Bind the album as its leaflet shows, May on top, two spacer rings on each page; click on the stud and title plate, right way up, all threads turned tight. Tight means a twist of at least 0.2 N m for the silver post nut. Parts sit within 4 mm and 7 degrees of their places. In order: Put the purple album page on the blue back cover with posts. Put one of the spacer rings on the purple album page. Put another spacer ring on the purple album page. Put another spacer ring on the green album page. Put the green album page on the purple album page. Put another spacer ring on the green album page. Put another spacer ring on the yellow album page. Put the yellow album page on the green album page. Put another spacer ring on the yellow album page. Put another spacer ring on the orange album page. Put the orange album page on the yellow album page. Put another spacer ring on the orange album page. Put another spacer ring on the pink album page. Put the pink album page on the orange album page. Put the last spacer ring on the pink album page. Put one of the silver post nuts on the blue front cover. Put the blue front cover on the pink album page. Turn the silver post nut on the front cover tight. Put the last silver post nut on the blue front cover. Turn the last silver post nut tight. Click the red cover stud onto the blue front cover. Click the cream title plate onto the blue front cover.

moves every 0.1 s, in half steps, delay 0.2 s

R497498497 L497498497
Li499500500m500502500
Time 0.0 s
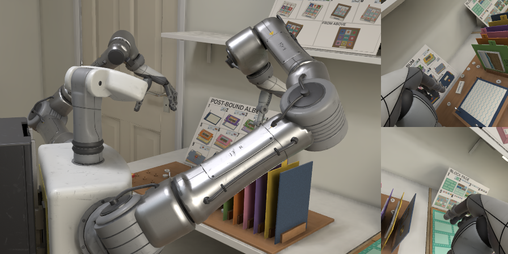C514 R557578563500600500594500534104t509490633i525612635m507613635r489613631e556547473 L475589662500600500406500467104t509510633i525388635m506387635r489387631e388599652

Li497500500m499521498r499511501
Li494500500m498547484r499545493
Li493500500m500558458r500563468
Lm501541454r501553444
Lm502517467r502524450
Lr501505473
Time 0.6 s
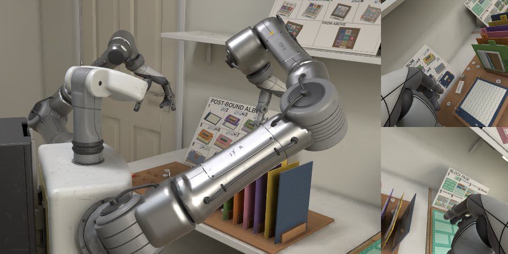C514 R557578563500600500594500534104t509490633i525612635m507613635r489613631e556547473 L475589662500600500406500467078t509510633i518388634m505445606r487444612e387599652

Lm500501493r500500492
Lr500500498
R500494497 L500492497m500500497r500500499
R500482497e500486503 L500480497e500482500
R499468496e500470503 L499466496e500468500
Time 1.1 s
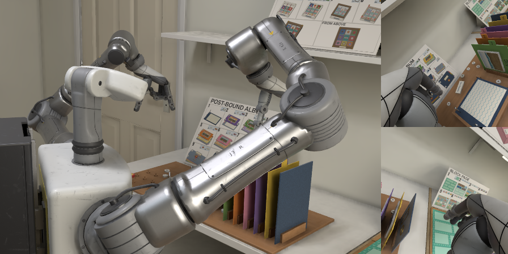C514 R557577563500600500594500534104t509490633i525612635m507613635r489613631e556547473 L475588662500600500406500467073t509510633i517389635m506453581r489457572e388598652

R496454495e500460503 L497454497e501458502
R497448497e498456504 L497448497e504454502
R499450498e498456504 L497450497e503454500
R499456498e500460503 L499458498e500458500
R499462496e501464502 L499462498e500462500
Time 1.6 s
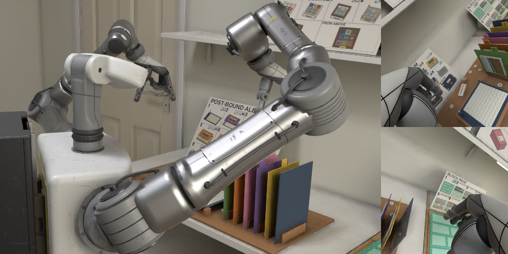C514 R557567563500600500594500534104t509490633i525612635m507613635r489613631e555536473 L475578662500600500406500467073t509510633i517389635m507453581r489457572e388587652

R499460496e501464502 L499460496e500460500
R499460496e500462503 L499458496e500460500
R497460497e501462504 L497458497e500460500
R497462497e503462503 L497462497e499462498
R497472497e504468502 L499472496e496468498
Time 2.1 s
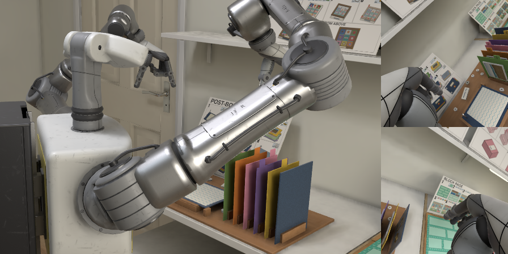C514 R557556563500600500594500534104t509490633i525612635m507613635r489613631e556525473 L475567662500600500406500467073t509510633i517389635m507453581r489457572e388576652

hold
hold
L499498498
hold
hold
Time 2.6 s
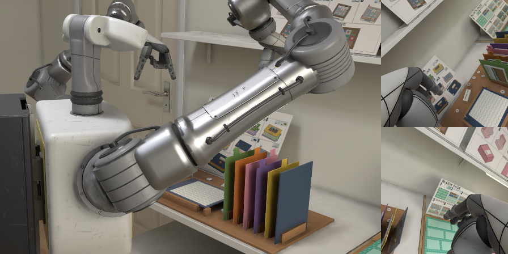C514 R557552563500600500594500534104t509490633i525612635m507613635r489613631e556521473 L475563662500600500406500467073t509510633i517389635m507453581r489457572e388572652

hold
B499506503
B498516508
R495498504 B496526514
B495535519
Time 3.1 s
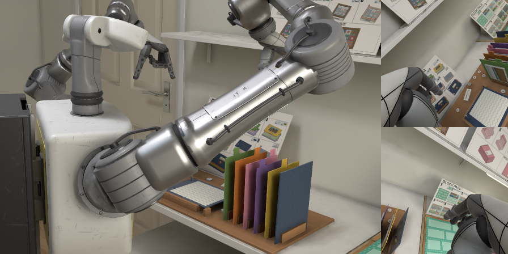C514 R555552566500600500594500535104t509490633i525612635m507613635r489613631e555521477 L472562664499600501406500466073t509510633i517389635m507453581r489457572e384573654

B493544524
B492550527
B491554529
B491556530
B491556530
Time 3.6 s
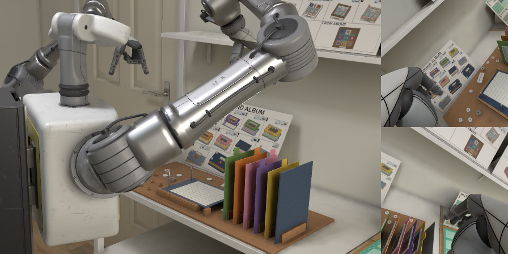C514 R536552600500600500590500543104t509490633i525612635m507613635r489613631e544521510 L444563690500600500410500457073t509510633i517389635m507453581r489457572e358573670

B491553529
B492549526
B494542523
B495534519
B496525513
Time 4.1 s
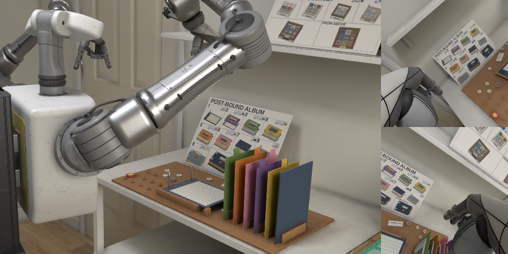C514 R511551635500600499585500552104t509490633i525612635m507613635r489613631e530521545 L410563714500600500415500448073t509510633i517389635m507453581r489457572e328572685

B498514507
hold
hold
hold
hold
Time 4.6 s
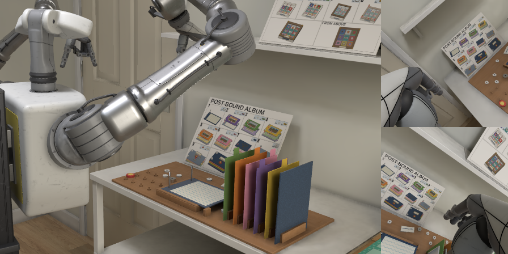C514 R505552642500600500584500554104t509490633i525612635m507613635r489613631e525521553 L402562719500600500416500446073t509510633i517389635m507453581r489457572e320572689

hold
hold
hold
hold
hold
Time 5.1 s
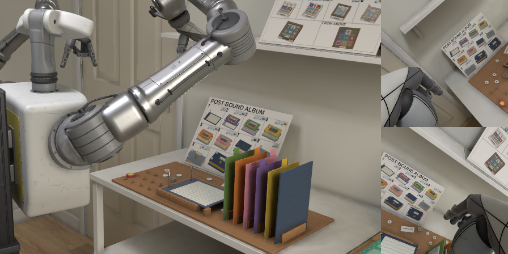C514 R504551642500600500584500554104t509490633i525612635m507613635r489613631e525521554 L402563720500600500416500446073t509510633i517389635m507453581r489457572e320572689

hold
R504508489504506499500t500503501i500497501m500497500r500497500
R513520478509514498500t501506501i500494501m500493500r500493500
R522530468514520498500t501509500i500491500m500490500r500491500
R529538460519524497500t502510500i500490500m500490500r500490500
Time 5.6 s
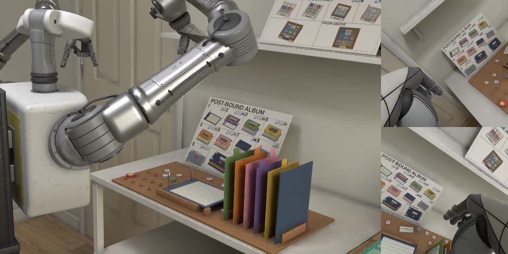C514 R506554640501600503587498550100t509493634i525609636m506609635r489610631e527522551 L402563720500600500416500446073t509510633i517389635m507453581r489457572e320572689

R532544457520526496500t502509500i500491499m500490500r500490500
R532546457520528496500t502510500i500491500m500489500r500489500
R529546457520530496500t502510500i500490500m500489500r500489500
R527546458520530496500t502510500i500490500m500489500r500489500e513508466
R529548457519528497500t502510500i500489500m500489500r500489500e507498465
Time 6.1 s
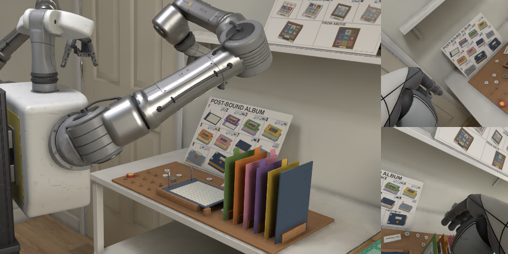C514 R515566630507597521596487525068t512509634i525593636m506592635r489593631e533527540 L402562719500600500416500446073t509510633i517389635m507453581r489457572e320572689

R530548456519528497500t502510500i500489500m500489500r500489500e508504469
R530546456520530496500t502509500i500489500m500489500r500489500
R532548457520530496500t501509500i500489500m500489500r500489500
R530546458519530497500t501509500i500489500m500489500r500489500e505506485
R530548458517530496500t502509500i500494500m500495500r500495500e501498489
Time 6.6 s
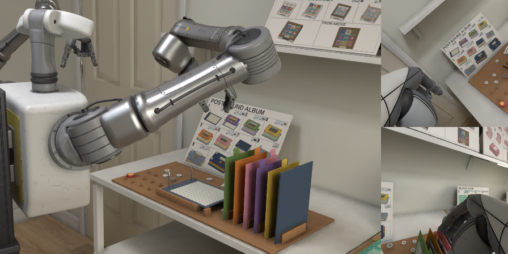C514 R524579620519591537598482495036t514523634i525576636m506575635r489575631e536530531 L402562719500600500416500446073t509510633i517389635m507453581r489457572e320572689

R529546460519530494500t502510500i500494500m500495500r500495500e498494494
R529548457520530496500t500502499i500496499m500498499r500496500e500500497
R529546457520530496500t501514496i499488497m500493498e501500502
R530548458520528496500t500500501i500498500m500498500e502504506
R529548460520528496500t500500502e500504513
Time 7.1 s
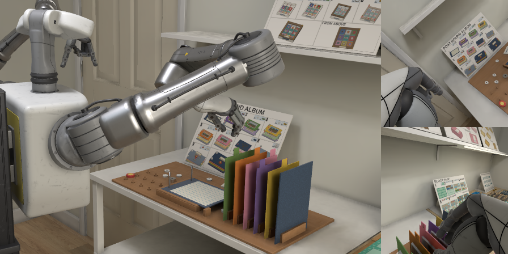C514 R533593609534582546592482464014t516535633i525564635m506566635r489566631e536529529 L402562719500600500416500446073t509510633i517389635m507453581r489457572e320572689

R529548460519530497500t499498501i500501501m500500501e497500518
R529548460519530497500t500500501i500502500m500501500e494496524
R529548460520530496500t500501500e496500527
R527544464519528497500e499512527
R524540466516526497500e501510526
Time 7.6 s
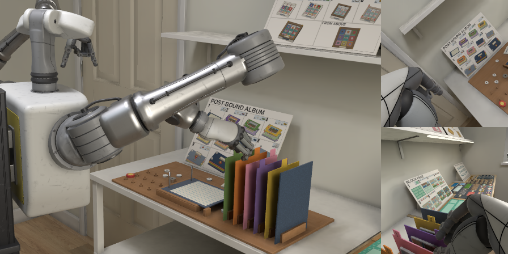C514 R542606599550570550578489438012t516536635i525565635m506565635r489565631e536529532 L402562719500600500416500446073t509510633i517389635m507453581r489457572e320572689

R521532472513520497500e503512519
R513520481509514498500t500499500
R505510488
hold
hold
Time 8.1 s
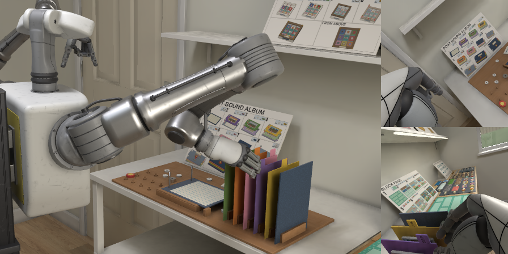C514 R547614593559564549567495426013t516536635i525565635m506566635r489565631e537533536 L402562719500600500416500446073t509510633i517389635m507453581r489457572e320572689

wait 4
R499498496
hold
hold
hold
R508506503
R516516510501502502500
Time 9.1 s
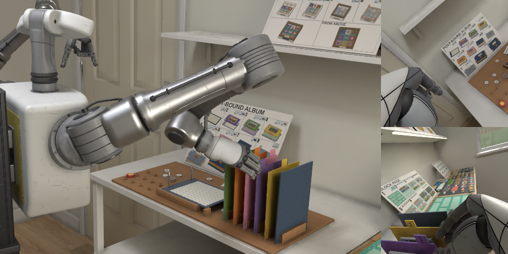C514 R547613593559564549567495426014t516536635i525565635m506566635r489565631e537532536 L402562719500600500416500446073t509510633i517389635m507453581r489457572e320572689

R520522514
R521522516
R519520513
R515516508
R508508503
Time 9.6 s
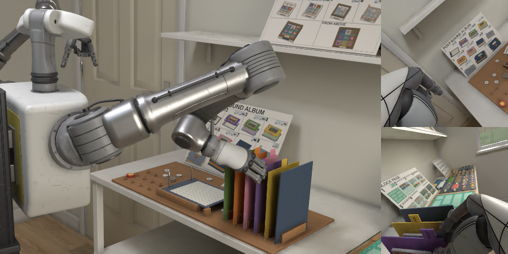C514 R552619597559565548566495425014t516536635i525565635m506566635r489565631e539537538 L402562719500600500416500446073t509510633i517389635m507453581r489457572e320572689

hold
hold
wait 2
Rt501504500i500498500m500497500r500496500
Rt501506500i500496500m500496500r500495500
Rm500496500r500495500
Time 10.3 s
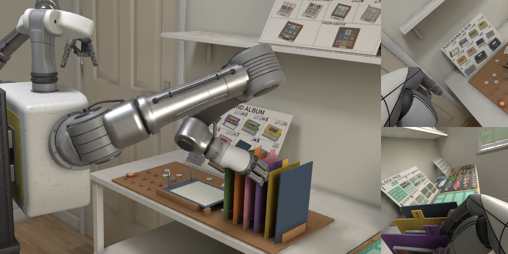C514 R554620598559564548566495425014t516536635i525565635m506566635r489565631e539538538 L402562719500600500416500446073t509510633i517389635m507453581r489457572e320572689

Rt501505500i500496500m500495500r500495500
Rt501505500i500496500m500495500r500495500
Ri500496500m500495500r500496500
Rt500500499i500495500m500499500r500499499
Rt501509497i499497499m500498499r500497499
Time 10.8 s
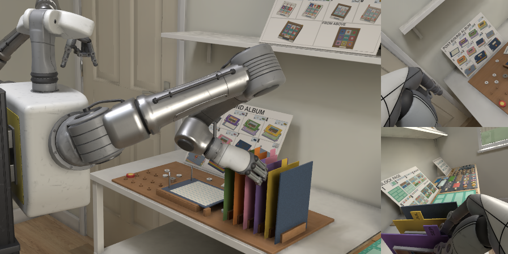C514 R554620598559564548566495425001t517542635i525559635m506559636r489558632e539538538 L402562719500600500416500446073t509510633i517389635m507453581r489457572e320572689

Rt503525489i498490495m500494496r500496498
Rt505539480i496483490m499489494r500495498
Rt506541477i496479489m499488493r500494497
R497486497t505540478m499488494 L508506494500502500500
R497464497t505539478 L522520489500506500500
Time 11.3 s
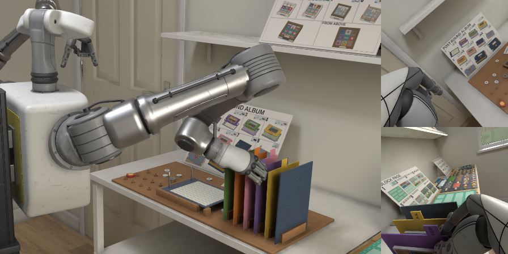C514 R554620598559564548566495425000t518545634i519557634m506558635r489557631e539538538 L402562719500600500416500446073t509510633i517389635m507453581r489457572e320572689

R500438497502502499500t505539478 L540534485500510500500
R500416497500504497500t505539478m499487493 L554550480500512500500
R499402498499504498500t505539478r500496498 L566560475502516499500
R499396498499504498500t504539478e470438468 L570564474500518497500
R500392497497504497500t504539478e467440468 L573566475500518497500
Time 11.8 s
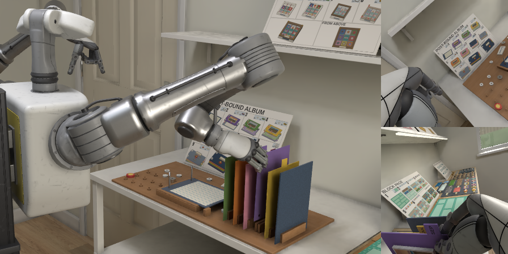C514 R554605598561564547565494424000t518545634i525558635m507558635r488556631e535527532 L412572716499600500412499453073t509510633i517389635m507453581r489457572e321572689

R500392497t504539478e469448466 L573566475500516497500
R499394498499504498500t504539478r501497499e468452469 L574566473500516497500
R499394496499504496500t504539478 L574566473502518499500
R499394498499504496500t504538478e459450477 L573568475500518497500
R496394501t504538478e452444483 L573566475500518497500
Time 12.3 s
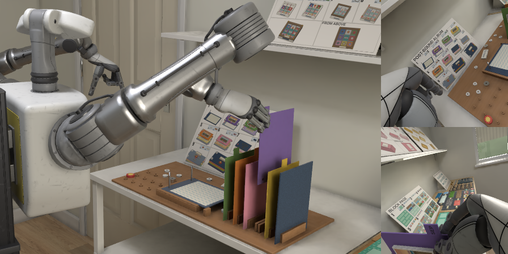C514 R553576598563564544562492422000t518546634i525558635m507558635r489556630e526512522 L433591710499600500405499468073t509510633i517389635m507453581r489457572e326564693

R482418513507502505500t504538478e465460490 L573566475500518497500
R465460527519500516500t504538478e487486503 L573566475500518497500
R459494538527498522500t504538479 L574566476502518496500
R457512542528498523500t504538478 L577568476502516496500
R454520542528498523500t504538478r500497499 L574566476500516497500e611436510
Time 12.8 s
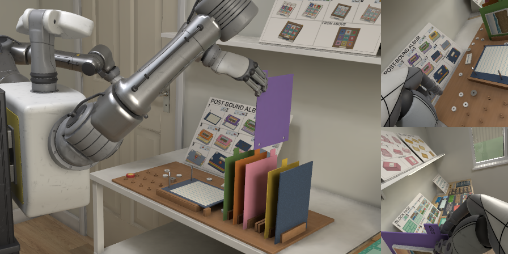C514 R548556603559565548561502421000t518546634i525558635m507558635r489556630e519504520 L453609703498600500401498485073t509510633i517389635m507453581r489457572e344544696

R451522542529496525500t504538478 L571566476500518497500e615460512
R450520543529496525500t504538478 L571564476500518497500e614480513
R451522542528496523500t504538478 L566560475500516497500e605498513
R451522542529496525500t504538478m499486492e524530516 L556550479499514496500e589504508
R451522542529496525500t504538478 L541536483499510496500e565508505
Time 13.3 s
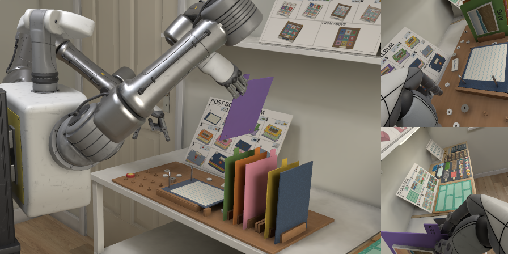C514 R535561616544561566558536427000t518546634i525558635m507558635r489556631e522507525 L473628697498600500400498501073t509510633i517389635m507453581r489457572e375533699

R453524540529496525500t504538478 L525520489500506497500
R452526539529496525500t504538478 L509506495
R455536536528496526500t504538478
R464556528528496526500t504538478
R477578519528496523500t504538479m495486492
